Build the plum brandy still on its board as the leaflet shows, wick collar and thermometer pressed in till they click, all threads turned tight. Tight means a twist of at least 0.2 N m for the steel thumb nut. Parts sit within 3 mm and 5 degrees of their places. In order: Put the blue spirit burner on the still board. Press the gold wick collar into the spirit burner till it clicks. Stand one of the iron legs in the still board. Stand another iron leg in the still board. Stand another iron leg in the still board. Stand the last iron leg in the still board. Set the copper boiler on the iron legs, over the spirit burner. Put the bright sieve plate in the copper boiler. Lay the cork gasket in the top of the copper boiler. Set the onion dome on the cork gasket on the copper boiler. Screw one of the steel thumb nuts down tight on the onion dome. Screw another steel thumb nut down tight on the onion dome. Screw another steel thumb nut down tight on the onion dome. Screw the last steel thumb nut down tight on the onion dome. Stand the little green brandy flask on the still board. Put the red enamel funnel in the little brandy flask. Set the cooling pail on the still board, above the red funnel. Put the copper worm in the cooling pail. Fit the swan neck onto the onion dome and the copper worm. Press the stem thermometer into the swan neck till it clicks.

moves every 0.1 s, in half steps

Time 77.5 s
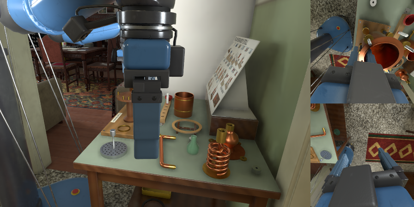C521 R496539315500600500506500400094e433494361 L469561492503600499598497481027e388509498

R493504521500500498500 L500480500
R486510542501500494460 L498460502500502500500
R476516565499500490460 L490442511500506500500
R470520582500500488460 L482434526500512500500
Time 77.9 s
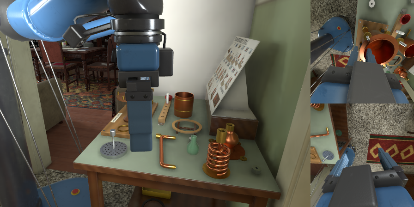C521 R494541323504600500505500400092e427500368 L469553493503600499598497479027e388509498

R468524590502500488460 L466448552502518500500
R468524592502500488460 L451468574502522502500
R468526592502498488471 L443482583500524502500
R468526592502498488500 L443494585500524502500
